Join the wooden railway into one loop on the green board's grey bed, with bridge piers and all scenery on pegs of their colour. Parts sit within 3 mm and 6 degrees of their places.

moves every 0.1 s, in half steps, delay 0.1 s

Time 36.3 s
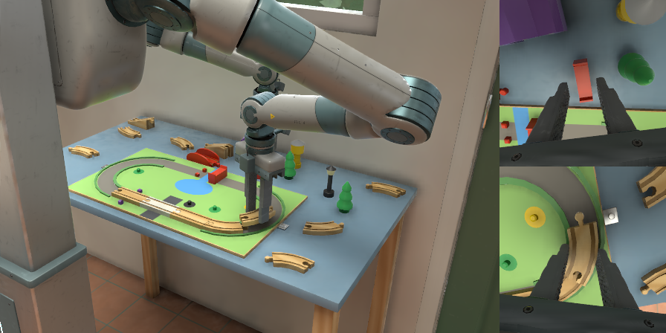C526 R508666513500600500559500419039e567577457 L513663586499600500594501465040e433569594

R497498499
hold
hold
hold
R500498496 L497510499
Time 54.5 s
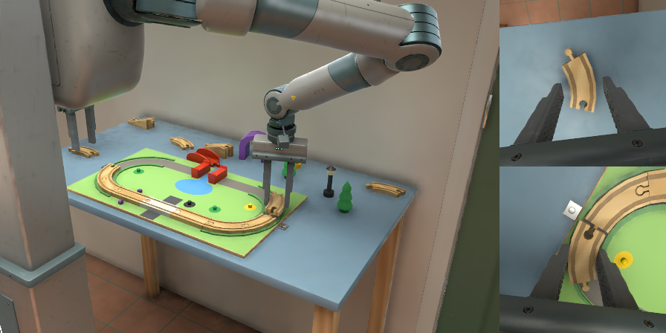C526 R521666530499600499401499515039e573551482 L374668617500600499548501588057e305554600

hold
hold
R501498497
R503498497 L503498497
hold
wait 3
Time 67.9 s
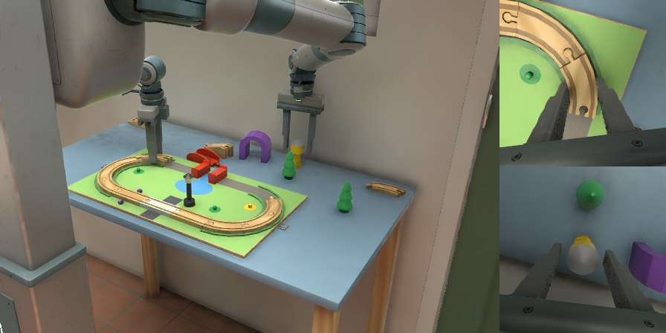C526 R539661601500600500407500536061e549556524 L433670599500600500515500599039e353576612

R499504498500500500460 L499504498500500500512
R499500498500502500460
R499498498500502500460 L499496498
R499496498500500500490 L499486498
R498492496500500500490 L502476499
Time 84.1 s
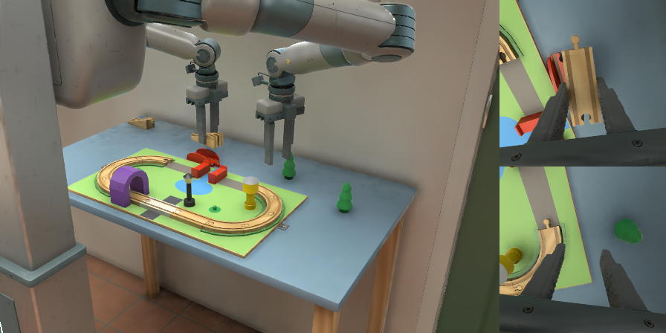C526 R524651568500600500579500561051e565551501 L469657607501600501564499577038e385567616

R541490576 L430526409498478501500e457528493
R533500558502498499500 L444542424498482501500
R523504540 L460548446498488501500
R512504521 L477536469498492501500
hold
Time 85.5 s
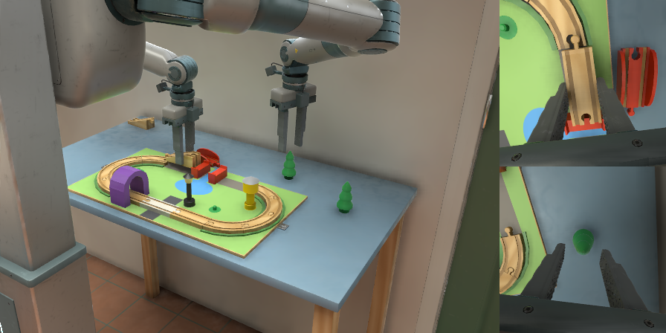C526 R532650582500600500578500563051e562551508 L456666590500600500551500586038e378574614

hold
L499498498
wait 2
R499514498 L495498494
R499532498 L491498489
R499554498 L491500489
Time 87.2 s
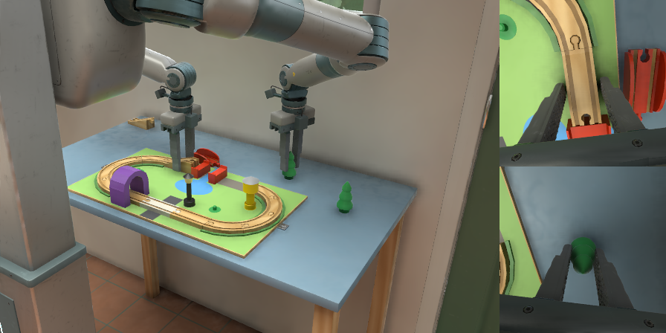C526 R532666582500600500578500563032e558559510 L455670589500600500551500586051e377577613

R496496500500500500490 L500448500
R484480498500500500490 L496434502500498500500
R469462499 L494436507501492502500
R440452499 L485448524501474502500
R414454499 L472464545500454500506
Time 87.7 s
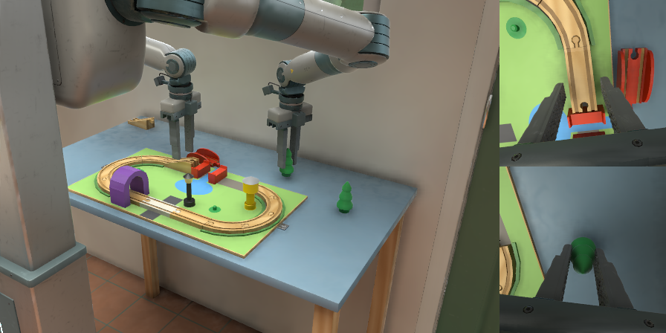C526 R528662582500600500578500563032e558557511 L454659590500600500547500588051e376572615

R390462499 L461478573500430500500e444486508
R380466502 L449490591500412500500e434488506
R373472501 L442498601500400500500
R373474501 L441502603500398500500
R373478501 L442504605500396500500
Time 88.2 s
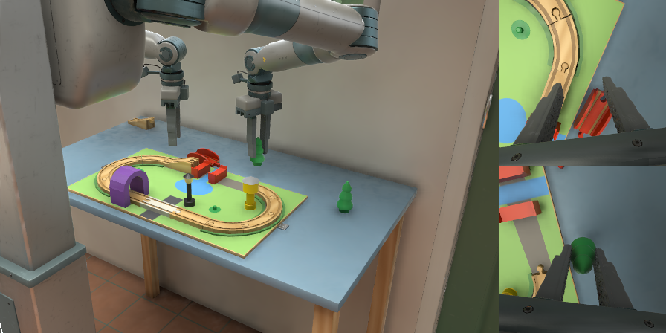C526 R504655583500600500578500563032e552556520 L444657609500600500487500599057e362570616

R374478498 L444504604500396500500
R374482498 L444504604503396501500
R377482499 L442506605503396501500
R375484500e432508559 L442506605503396501500e470498496
R377486499e428508559 L442506605502396499500e477496497
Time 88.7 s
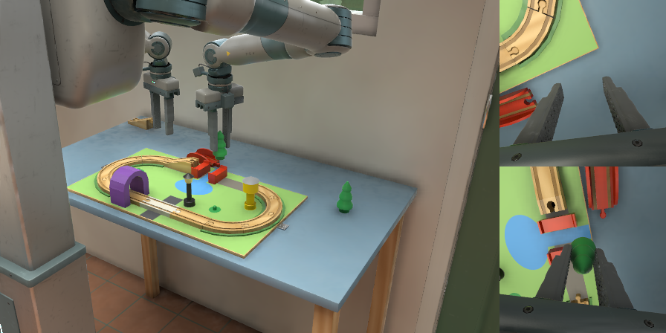C526 R477651583500600500578500563032e540558532 L432658632500600499422500562057e352570615

R374490498e421510558 L443506603500396500500
R376494497 L444504604500396500500
R376500497 L445506602501396502500
R377506499 L446506604503396501500
R375514500 L446506604503396501500
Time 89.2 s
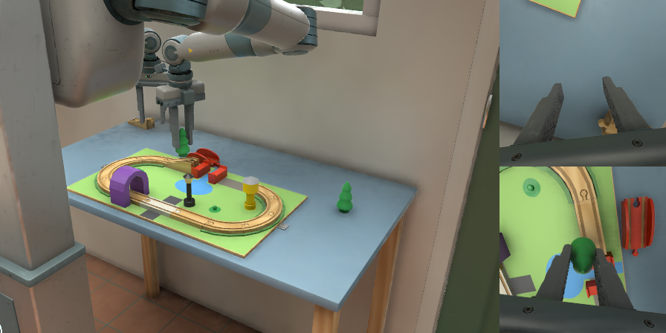C526 R450651583500600500578500563032e522562543 L420660654500600499400500490057e349570614

R377520499 L446506604503398501500
R378528498 L446506599503400501500
R387530498 L449506591503408501500e536500508
R411530498 L460504571503426501500
R438526499 L472500550502448499500
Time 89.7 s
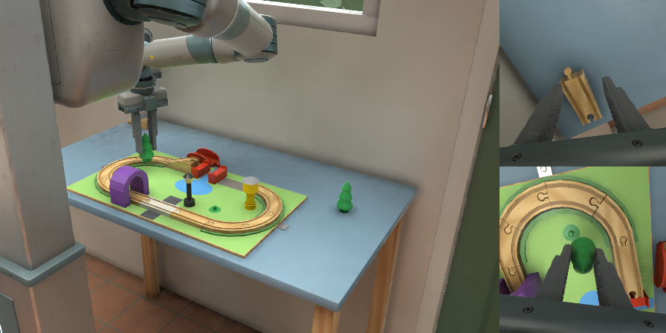C526 R426657584500600499578500563032e501568550 L409662675500600499430499428057e354571615

R468516497 L486498526503470501500
L494496511
R497500497
hold
hold
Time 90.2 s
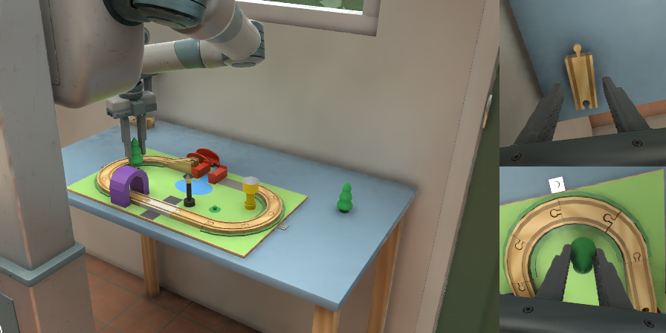C526 R422659584500600500578500563032e497570550 L408662679500600500440500420057e355571615

hold
hold
R503498497
R505498496 L502496495
hold
hold
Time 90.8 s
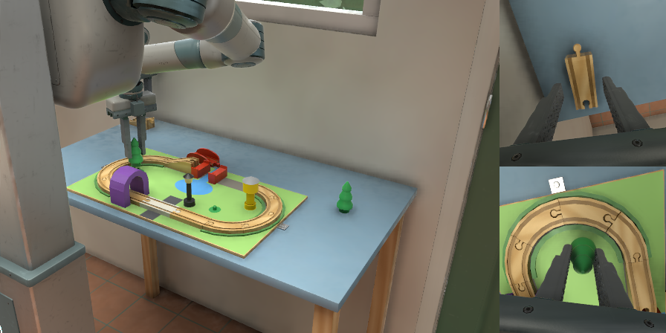C526 R422659584500600500578500563032e497570550 L408662679500600500440500420057e355571615

hold
R506498493 L500514496
R508498490 L500532496
R510500489 L500546496
R507504492 L501546497
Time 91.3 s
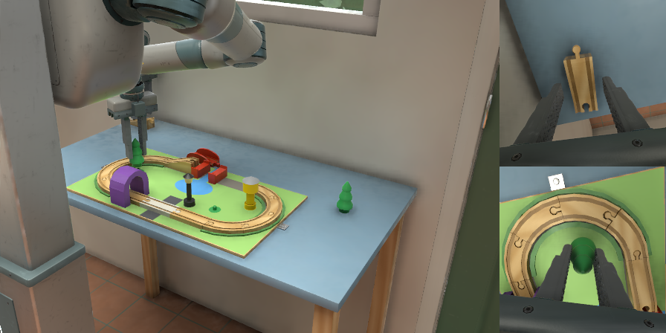C526 R423659583500600500578500563032e499570550 L408667678500600500440500420057e357573614

R505510496 L499536498
R501514497 L501522497
R501516497 L498510496
R500516496 L500504496502500499460
R500512496 L500498496502500499460
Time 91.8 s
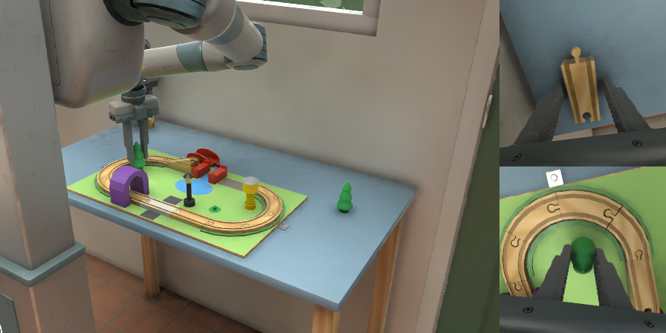C526 R423663582500600500578500563032e498572549 L408672678500600500440500420046e360575613

R501506497500500500515 L501496497500500500460
R499500498 L501496497500500500490
R499492498 L503494497500502500490
R501472497 L509482487500508500490
R501450497 L517470475500518500500
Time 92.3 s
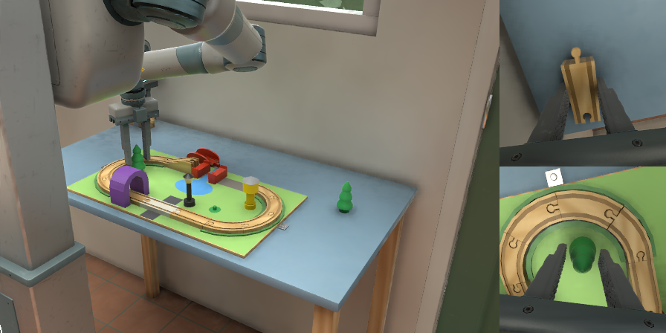C526 R423662582500600500578500563047e498572549 L408672678500600500439500421038e360575613

R501432497 L535462451500534500500
R503424497 L551464429500552500500e479488503
R515428493 L566470413499564498500e486492502
R533440485 L572476406499572498500e496494502
R564460476 L575482400497574499500
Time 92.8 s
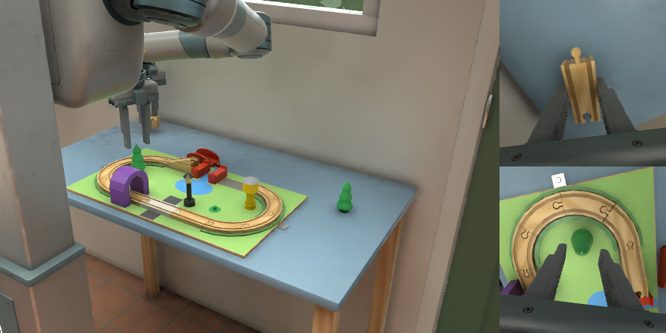C526 R425648582500600500578500563047e503564551 L419666665501600500415501448038e354573614

R593476467500500500506 L575484400498574501500
R616492461 L577486399498574501500
R629502455 L577486399500576500500
R634508452 L575486400500576500500
R634510452e615486430 L574488401500576500500e539500504
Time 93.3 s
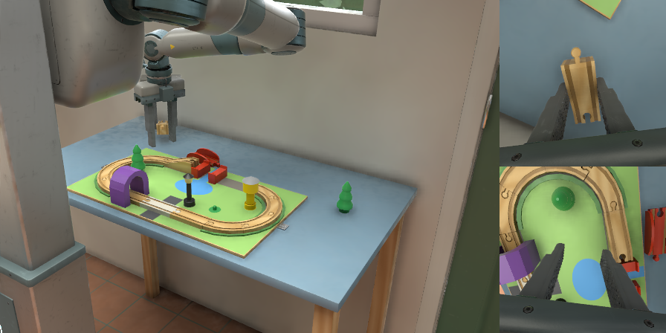C526 R449646574500600500578500563053e525561542 L435663644500600500400500501038e358574614

R632510453e611482425 L574488401498574501500e548500504
R635510454e606480419 L575488400498574501500e554500504
R635508454e604480414 L575488400498574501500e560502501
R635506454e598478407 L575486400500576500500e562502501
R634502452e592476403 L575486400500576500500e568502500
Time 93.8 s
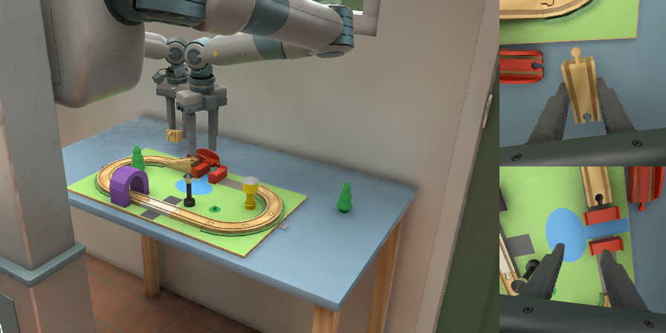C526 R477649565500600500578500563053e548557524 L451661623500600500415500553038e368574614

R634500452e586474399 L575484400499576498500e573500497
R632498453e581470397 L575484400498574501500
R635498454e573472394 L574484401498574501500
R635498454e566472393 L574482403500574500500
R633498455e558472395 L574482403499576498500
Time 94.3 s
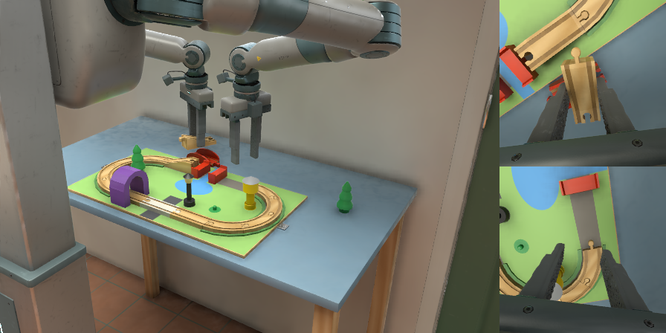C526 R506649556500600500578500563053e565551502 L467658603499600500456500590038e384574613

R632498453e550468398 L574480401499576498500
R631498454 L574482401500574500500
R633498455 L574482403500574500500
R633498455 L574486403500574500500
R633500455 L573492403499574498500
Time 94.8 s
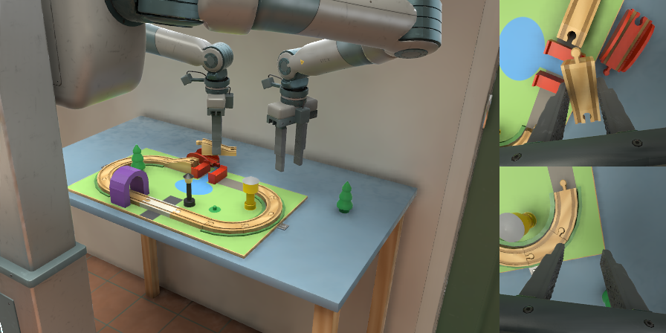C526 R534649546500600500578500563053e574545480 L483655582499600500510500599038e404572609

R631500456e519480417 L570498407499572498500
R628500457e513484428 L558512421499562498500
R616500461e510484436 L544528438500548500500
R593500469e506490455 L527548462500530500500
R564500477e503496472 L511560480
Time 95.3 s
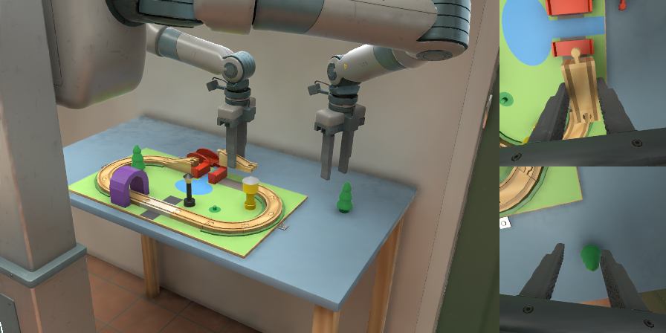C526 R561650537499600500578501563053e577542464 L495659567499600500550501587038e420573601

R534498489e501498488 L501548493
Re500502496 L497528497499502498500
hold
hold
hold
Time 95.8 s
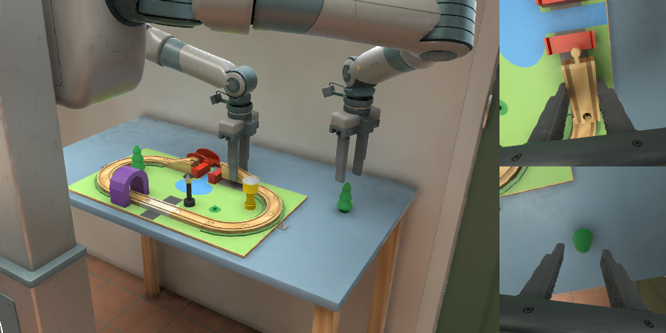C526 R565650536500600500578500563053e578542462 L496666566500600500552501585038e420577598

hold
R497498499
R496498500
R494498501 L496498502
hold
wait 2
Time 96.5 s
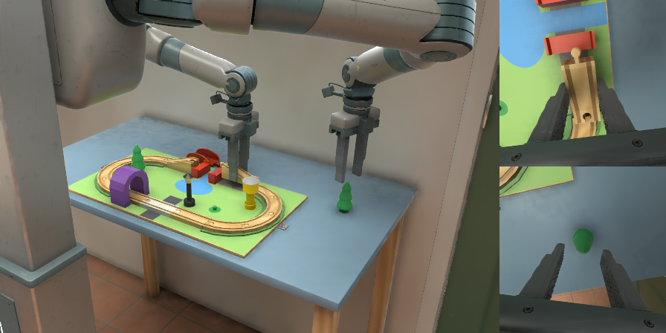C526 R565650536500600500578500563053e578542462 L496666566500600500552501585038e420577599

R497514499 L493496494502500499500
R497532499 L490498492
R497552499502502499500 L490500492
R497564499e493530523 L493504494
R498564501 L495510498
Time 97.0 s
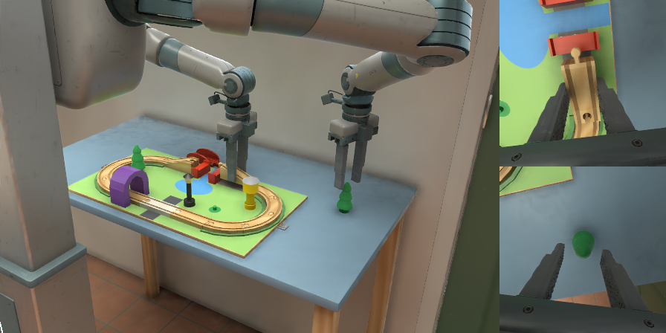C526 R565657536500600500578500562053e577546464 L494666565500600500552500585038e419577599

R500556500 L497516497
R497538499 L497518499
R497522497 L499518498
R497510499500500500500
R497504499500500500460 L497504499502500499513
